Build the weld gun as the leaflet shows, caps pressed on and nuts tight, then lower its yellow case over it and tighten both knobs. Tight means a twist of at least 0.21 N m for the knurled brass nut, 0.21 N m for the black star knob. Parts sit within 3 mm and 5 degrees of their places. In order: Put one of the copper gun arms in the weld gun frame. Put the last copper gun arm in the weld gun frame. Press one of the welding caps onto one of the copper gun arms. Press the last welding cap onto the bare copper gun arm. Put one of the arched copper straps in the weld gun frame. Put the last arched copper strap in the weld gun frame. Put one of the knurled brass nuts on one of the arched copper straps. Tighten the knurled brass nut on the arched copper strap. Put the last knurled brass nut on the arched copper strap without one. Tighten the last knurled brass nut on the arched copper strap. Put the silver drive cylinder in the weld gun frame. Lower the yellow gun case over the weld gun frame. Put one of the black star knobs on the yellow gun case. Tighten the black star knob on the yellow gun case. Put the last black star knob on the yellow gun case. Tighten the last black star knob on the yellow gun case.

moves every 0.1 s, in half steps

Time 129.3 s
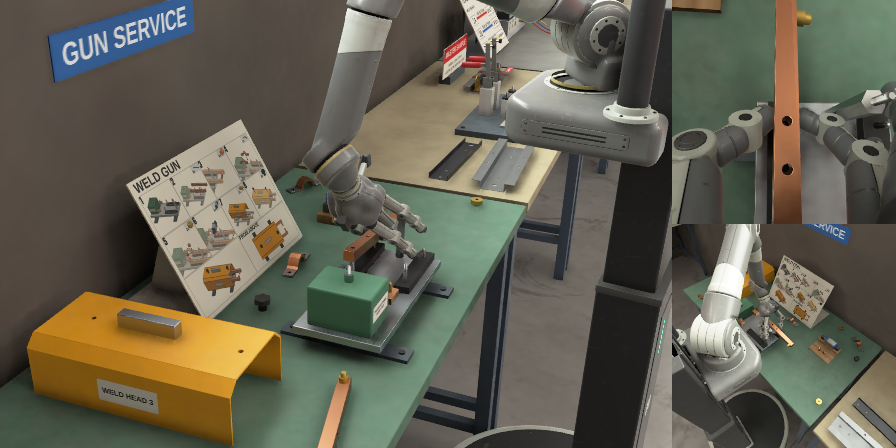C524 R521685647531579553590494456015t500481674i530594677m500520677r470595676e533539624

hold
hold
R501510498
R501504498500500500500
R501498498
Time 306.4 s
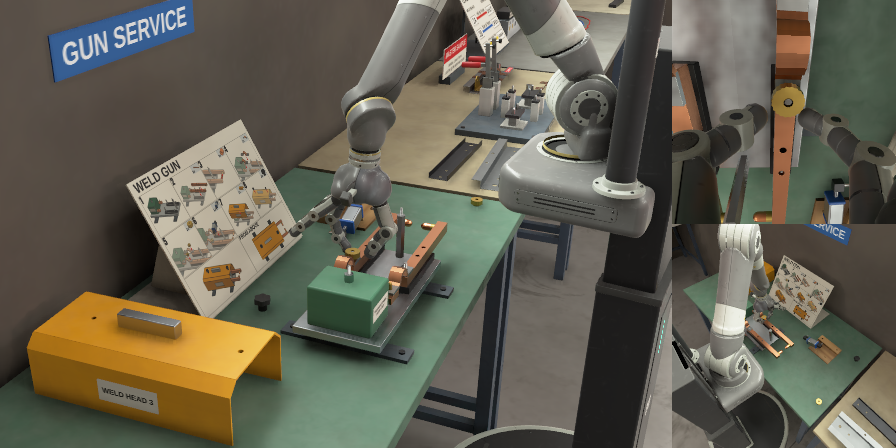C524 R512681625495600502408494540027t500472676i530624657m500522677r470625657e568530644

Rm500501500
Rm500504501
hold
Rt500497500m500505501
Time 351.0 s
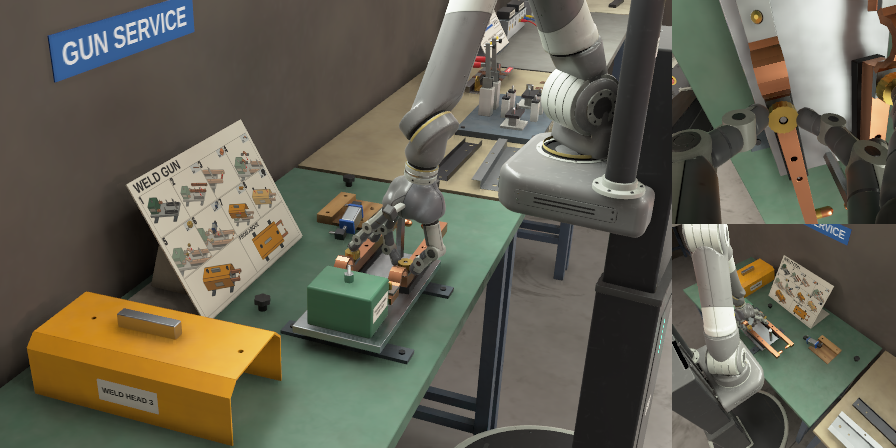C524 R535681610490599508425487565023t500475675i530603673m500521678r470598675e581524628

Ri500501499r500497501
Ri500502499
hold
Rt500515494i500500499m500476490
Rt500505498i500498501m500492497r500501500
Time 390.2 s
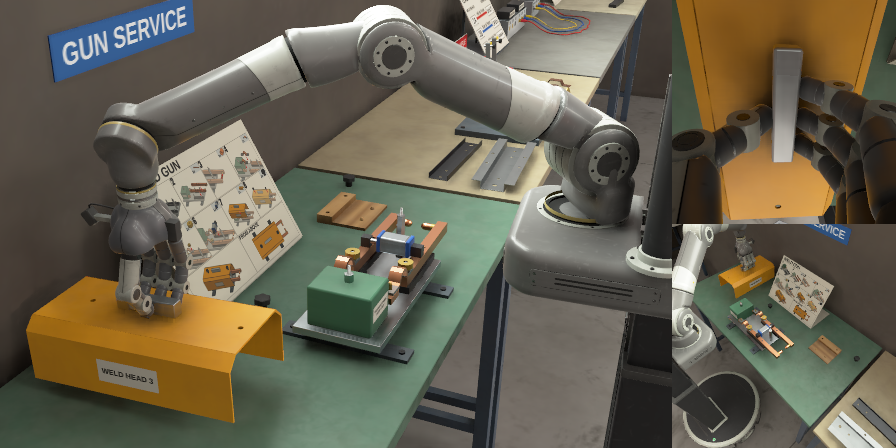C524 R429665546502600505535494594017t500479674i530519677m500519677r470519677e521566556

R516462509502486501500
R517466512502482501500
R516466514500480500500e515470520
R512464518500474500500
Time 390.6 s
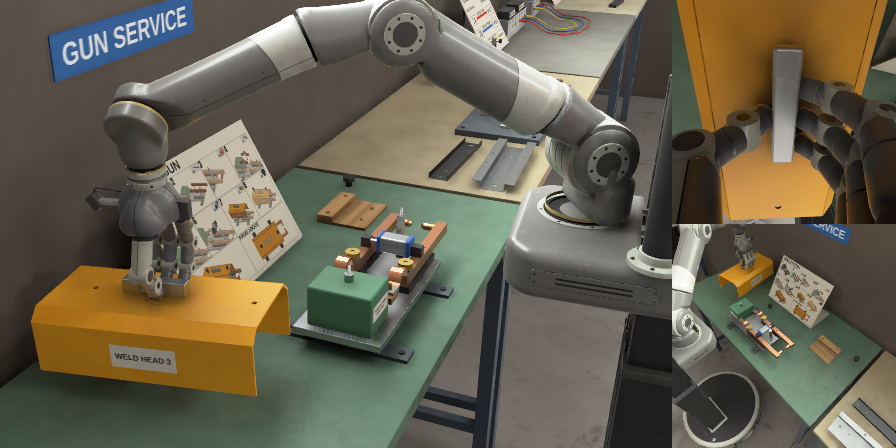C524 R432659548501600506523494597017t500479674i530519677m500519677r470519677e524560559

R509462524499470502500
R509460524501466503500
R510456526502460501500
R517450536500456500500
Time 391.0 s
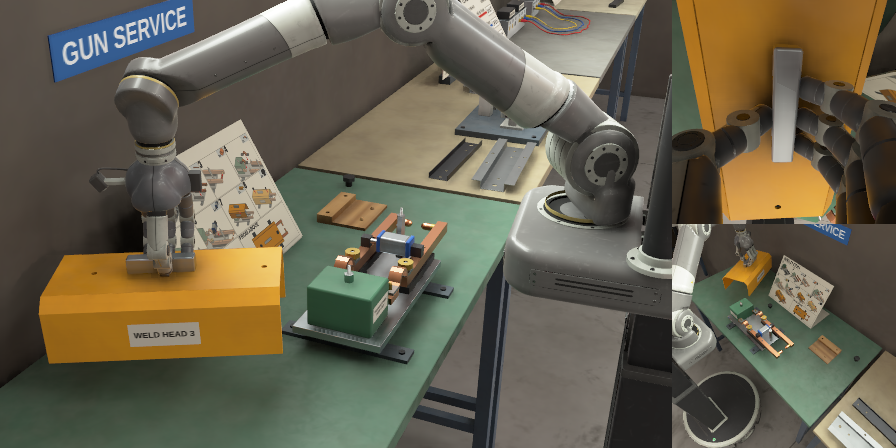C524 R435650554499600506492494599017t500479674i530519677m500519677r470519677e528553563

R526448544499454502500
R539448550499452502500
R547448551500450500500
R554450557500452500500
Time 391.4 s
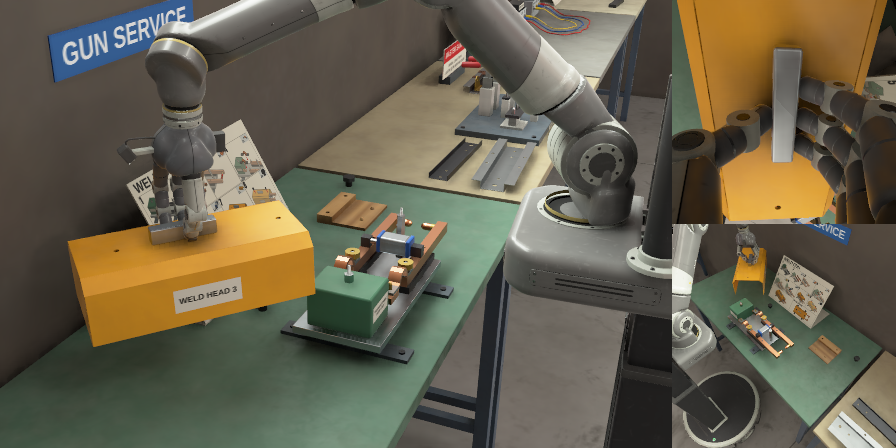C524 R443640565496600505455494589017t500479674i530519677m500519677r470519677e538542571

R561452564500452500500
R571456566500456500500
R576462564499460502500
R581468560498466499500
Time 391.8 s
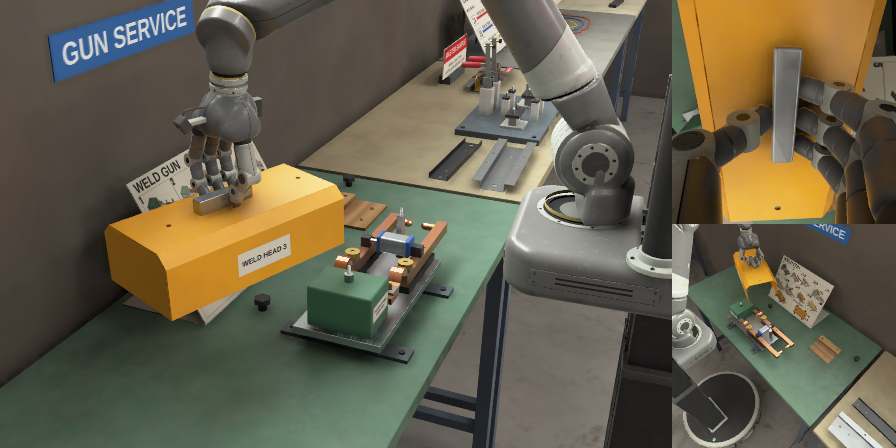C524 R457632578493600504431493572017t500479674i530519677m500519677r470519677e554529579

R583472559498470499500
R587478556498474499500
R590482553499478497500
R592486549501480498500
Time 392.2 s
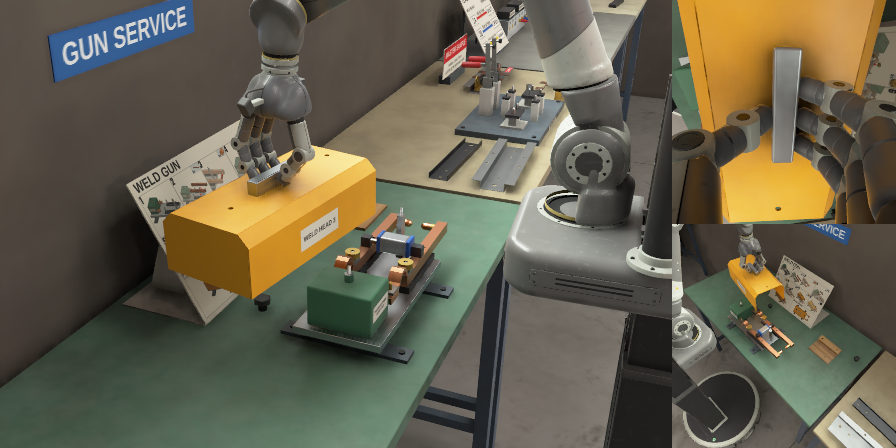C524 R478628592493600502416493554017t500479674i530519677m500519677r470519677e572521581

R591488547500484500500
R594490544498486499500
R598494541499488497500
R598496535499490497500
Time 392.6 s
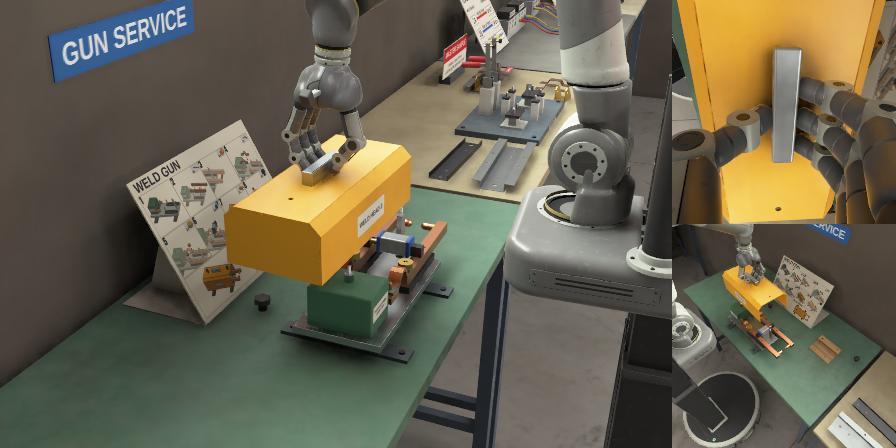C524 R500627601493600501411493545017t500479674i530519677m500519677r470519677e589516578

R597498528498492499500
R590500524500494500500t500517494i500490497
R579504524501496498500
R555512520499498497500
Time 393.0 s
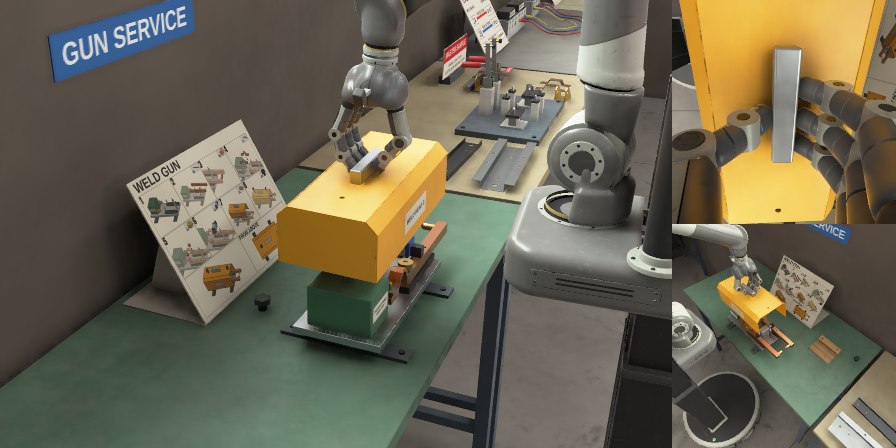C524 R517628606492600501409492540017t500479675i530519678m500519677r470519677e604515572

R533518515
R514512508
hold
hold
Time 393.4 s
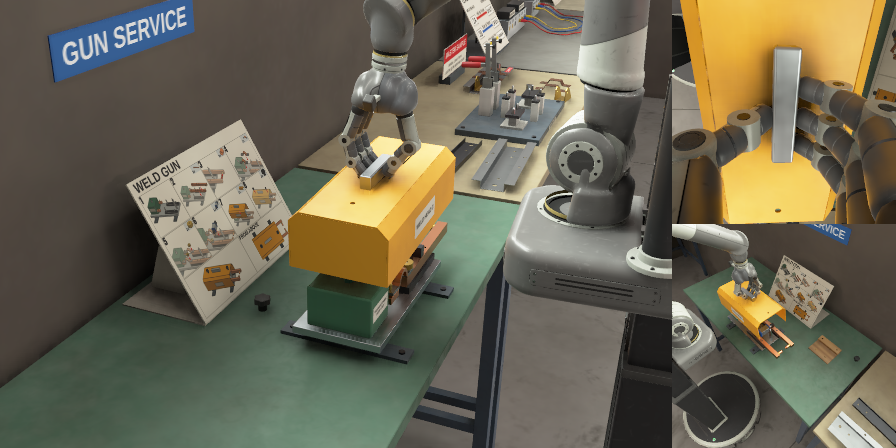C524 R521632608493600500409493540017t500479675i530519678m500519677r470519677e605515572

hold
R497524503496498500500
R491554505490498502500
R491570505
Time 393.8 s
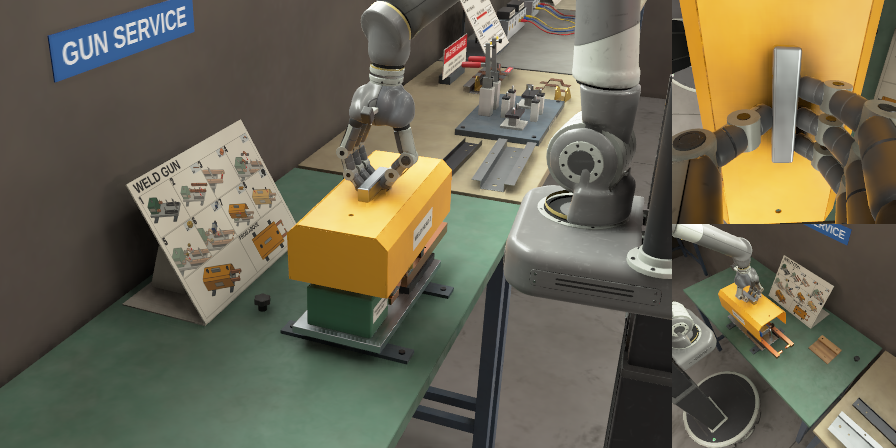C524 R520640609493600496408495540017t500479675i530519678m500519677r470519677e600515575

R497572501
R503572497
R503568499
R502556501
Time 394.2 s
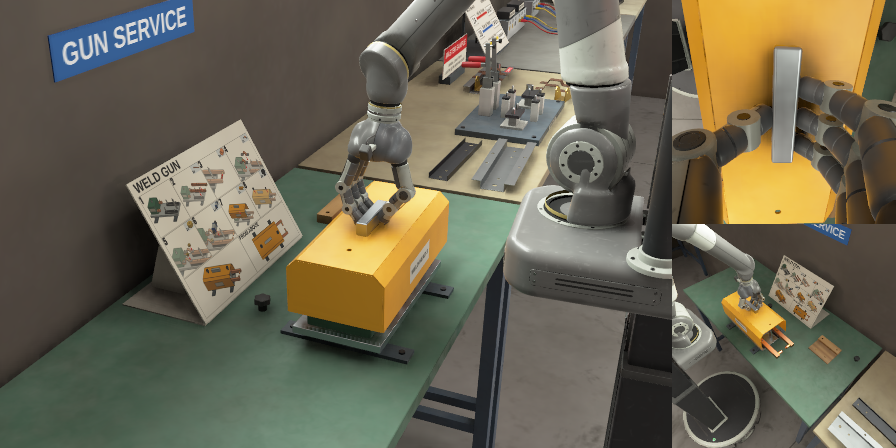C524 R520657609493600496408495540017t500479675i530519678m500519677r470519677e589517581

R502540501
R503518499t500517493i500489495m500490496r500492498
R501502498
hold
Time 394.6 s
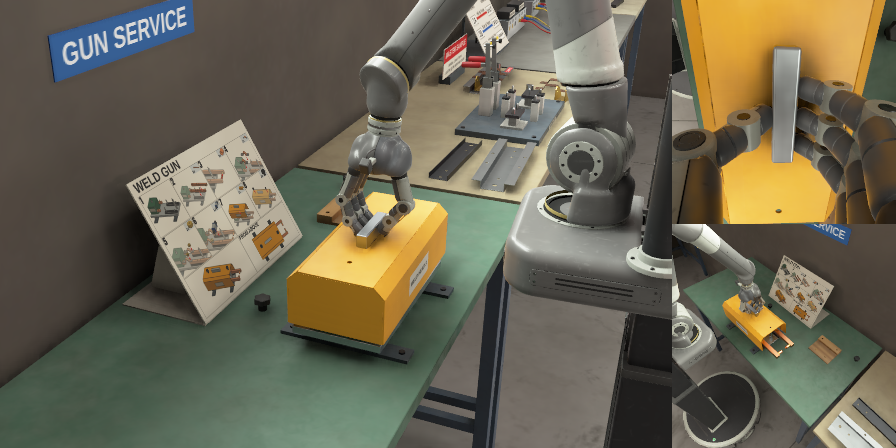C524 R520661609492600496408494540017t500479675i530519677m500519677r470519677e584518583

hold
R500500500
R500504500498502499500
R500504500496502498500
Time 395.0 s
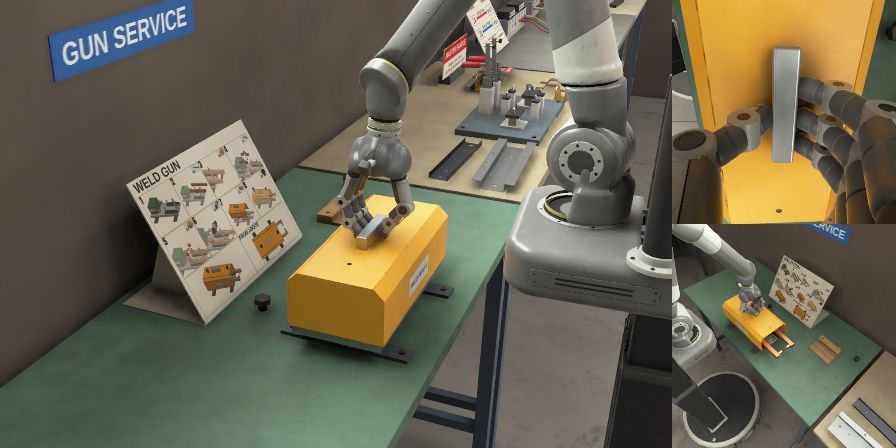C524 R520662608493600496409495541017t500479675i530519677m500519677r470519677e583518584

R500504500
R500504500
R502506501
R500508500
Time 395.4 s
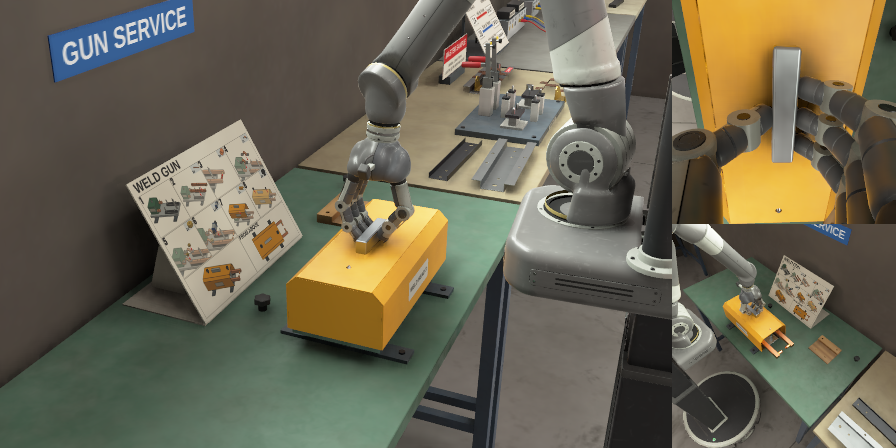C524 R520664609493600495409496541017t500479675i530519677m500519677r470519677e581519585

R500508500
R500508500
R503506499
hold
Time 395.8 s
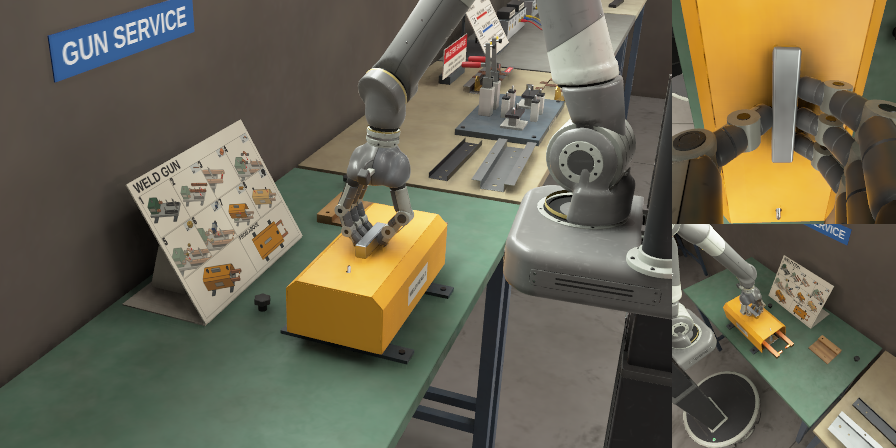C524 R520666608493600495409495541016t500479675i530519677m500519677r470519677e580519586

hold
R500504500500500500500t500509497i500495498m500495498r500496499
Rt500499500i500499500m500499500r500499500
Rt500498500i500502500m500502500r500502500
Rt500497500i500503500m500503500r500503500
Rt500497500i500504500m500504500r500504500
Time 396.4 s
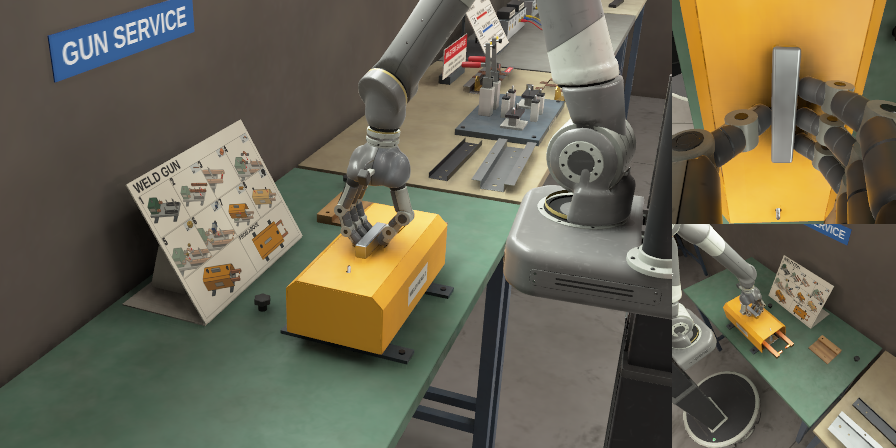C524 R520666609493600496409495541020t500477675i530520677m500521677r470521677e579519586

Rt500491500i500508500m500508500r500508500
Rt500489501i500508501m500508501r500508501
Rt500488501
Rt500489501i500504500r500504500
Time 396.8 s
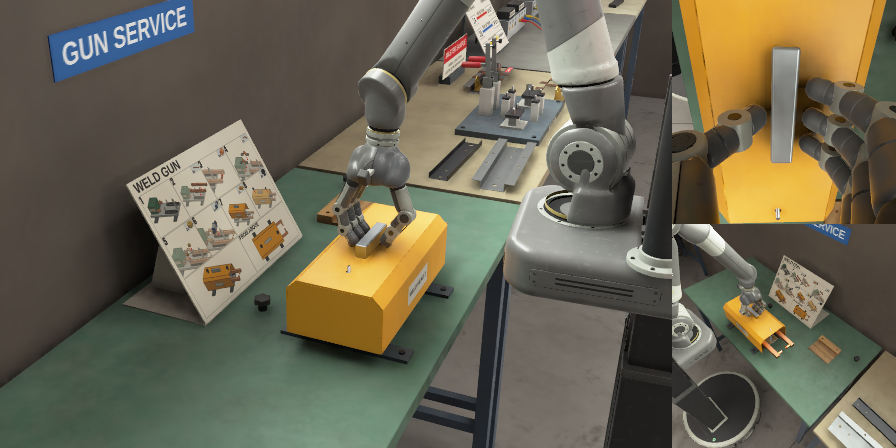C524 R520666609493600495409495541035t500470675i530528678m500529678r470528678e579519586

Rt500491501i500502500m500502500r500503500
Rt500493501r500503500
hold
Rt500500501i500499500m500499500r500500501
Rt500506499i500497499m500497499r500497499
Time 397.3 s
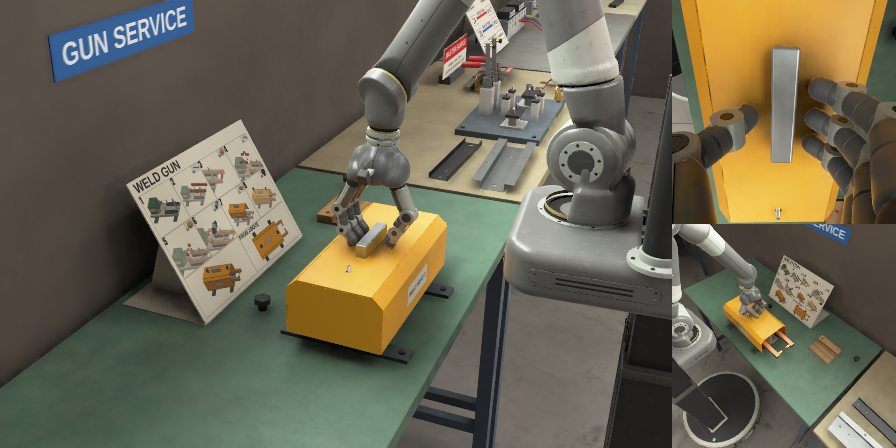C524 R520666609493600496409495541043t500464675i530530678m500530678r470530678e579519586

Rt500511498i500495499m500495499r500495499
R500494500t500511498i500495499m500495499r500494499
R500474500t500499501i500503501m500503501r500502501
R502458501m500504501r500504501
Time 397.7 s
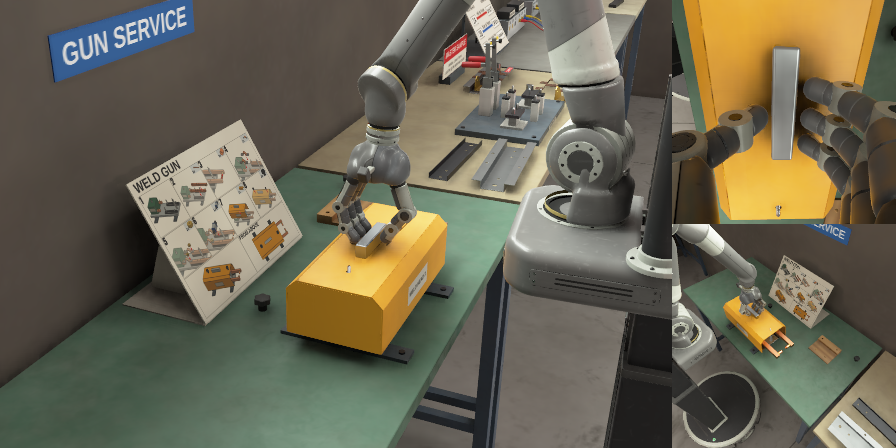C524 R520664609493600495409495541030t500473674i530526677m500526677r470526677e582519585

R503454499
R500466500t500497501
R498484499
hold
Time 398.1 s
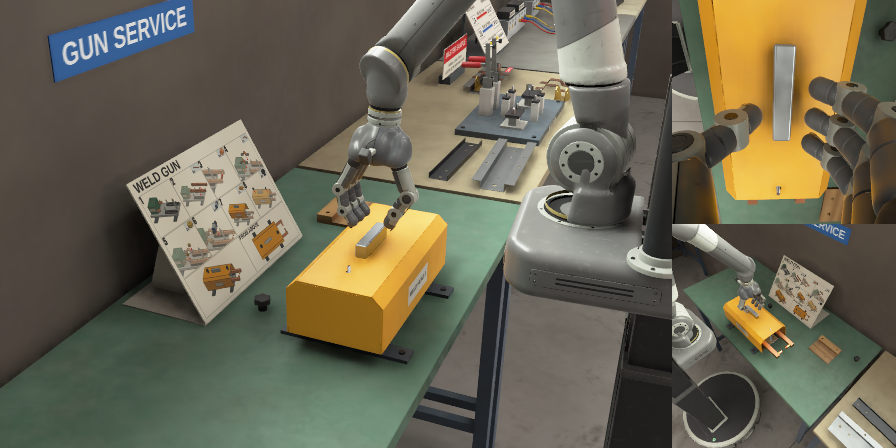C524 R520657608493600496409495541039t500467676i530530678m500530678r470530678e587517582

hold
hold
hold
Rt500497501i500505501m500504501r500505502
Rt500483505i500520503m500518504r500521504
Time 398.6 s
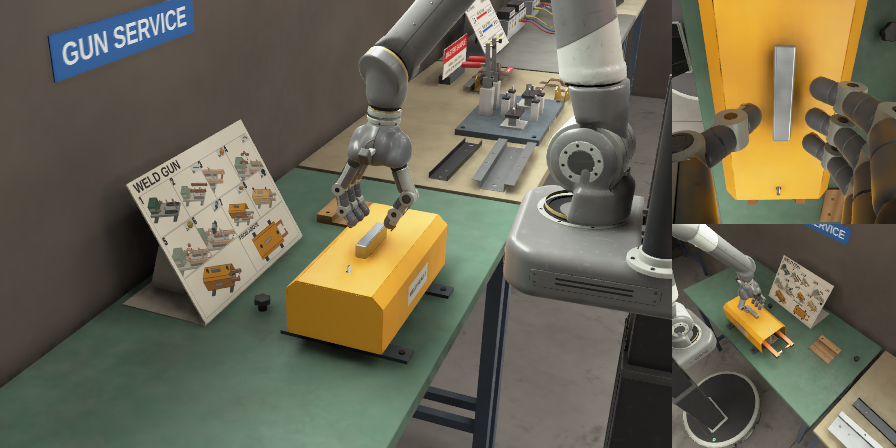C524 R520657608493600495409495541043t500466676i530533679m500532679r470533679e587517582

Rt500461505i500557500m500533504r500558500
Rt500448500i500573489m500549500r500573489
Rt500457496i500566481m500545496r500566480
Rt500474495i500543478r500542478
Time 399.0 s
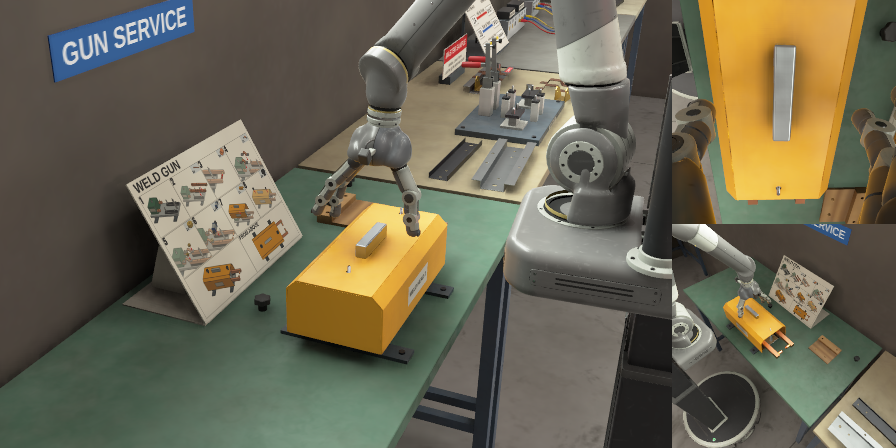C524 R520657608493600495409495541143t500418679i530609669m500583680r470610669e587517582

Rt500488497
Rt500491497i500511491r500510491
Rt500494498r500505496
R488488501500490500500t500505499m500492500r500504496
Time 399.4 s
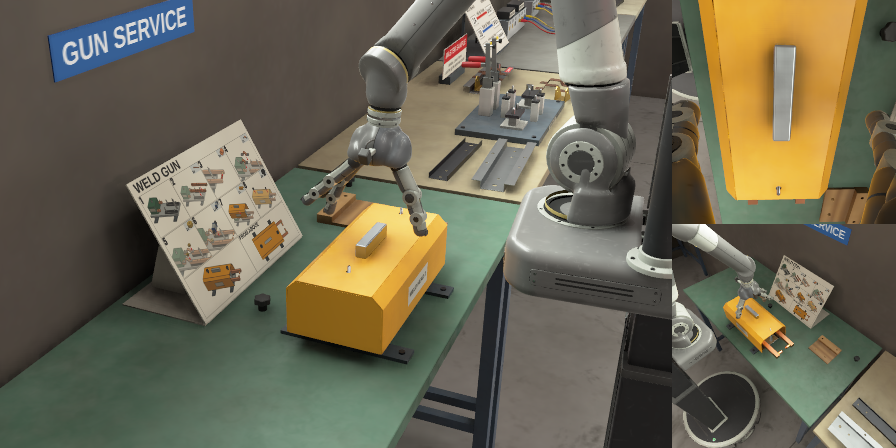C524 R520657608493600495408495540152t500408676i530625657m500590678r470622660e587517582

R469464501502474501500t500511500m500488500
R444450499502456501500t500511500m500489500
R418452499501436503500t500509499m500490499
R402474500503424503500t500507499m500490499
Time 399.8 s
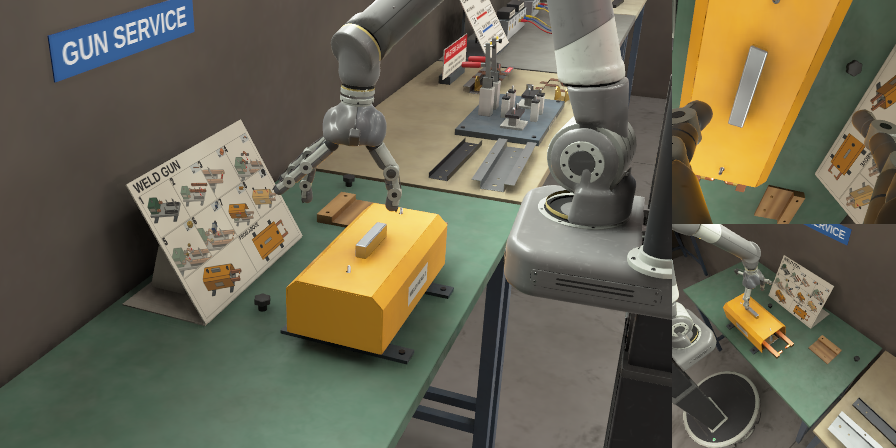C524 R505647608493600494400493500131t500421676i530625657m500575678r470624657e584518583

R397504500503420503500t500507499m500489499
R400538499503422503500t500507500m500488500
R407566498502428505500t500507500m500487500e409546558
R415586500501434507500t500507500m500487501
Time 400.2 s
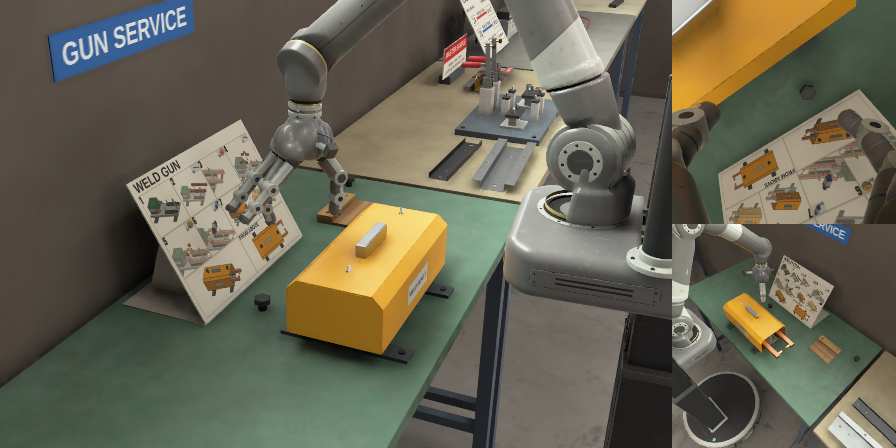C524 R484657608496600492417492445108t500428676i530625657m500560678r470624657e565526593

R425598502501442507500t500508500m500487500
R436604500502448505500t500509500m500488500
R444604499502454505500t500509500m500488500
R454598499501466507500t500510500m500488500
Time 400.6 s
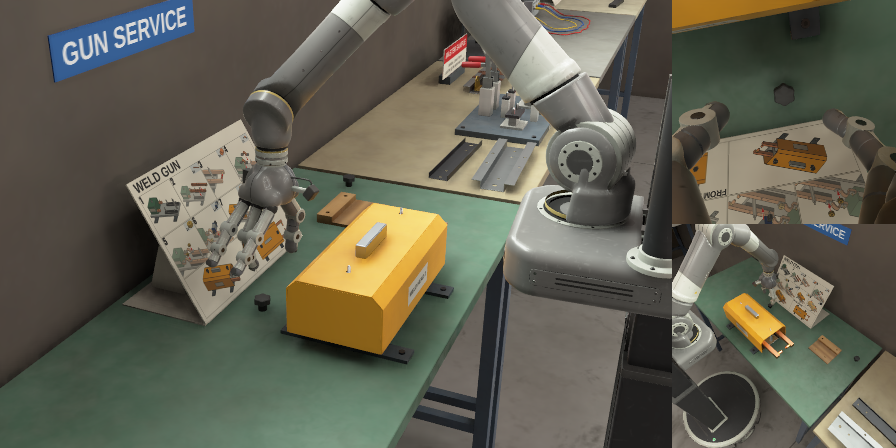C524 R471677608497600492442491419088t500436676i530625657m500548678r470624657e546541604

R470588498499478506500t500510500m500488500
R486572498500488504500t500510500m500495500
R494556499501494503500t500510500m500495500
R498536499t500511500m500496500
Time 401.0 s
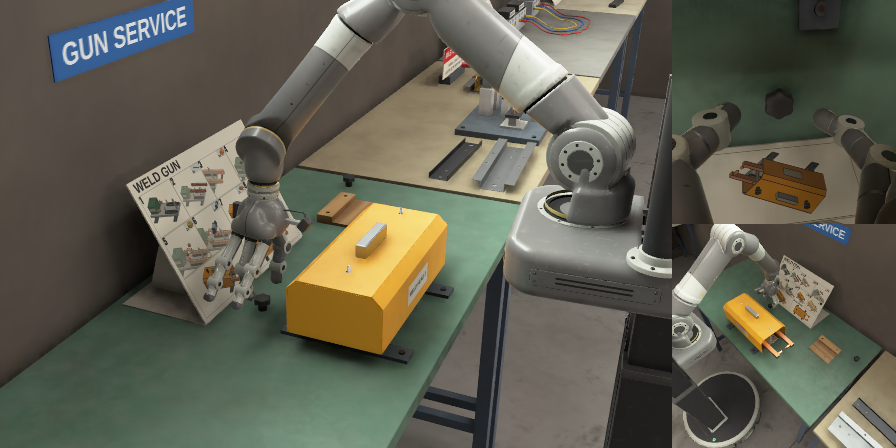C524 R466694608496599491452490413066t500448676i530625657m500537678r470624657e537553608

Rt500511500
R503502499t500512500
Rt500501500m500498500
Rt500505499i500498502m500490498r500498502
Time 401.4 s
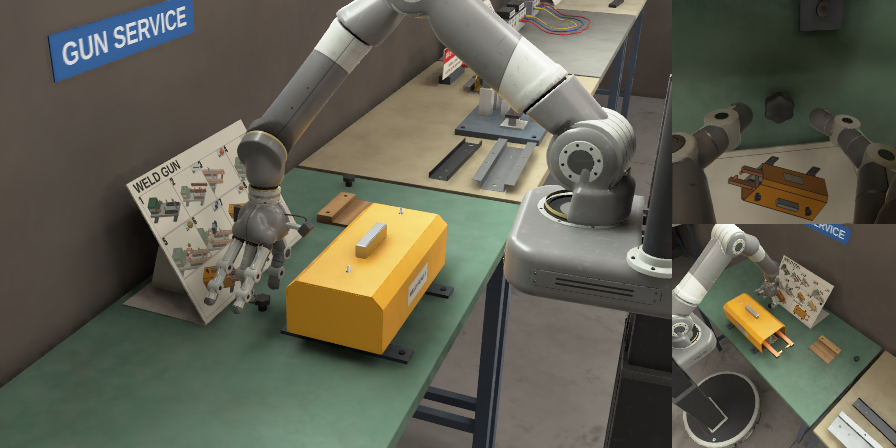C524 R466695608495599491452490413053t500457676i530625657m500534678r470624657e536553609

Rt500505500i500499500m500499500r500501500
R499508502t500507499i500499501m500493499r500499501
R499522502t500513497i500496503m500487496r500494505
R499530502t500502500i500504496m500504501r500501499
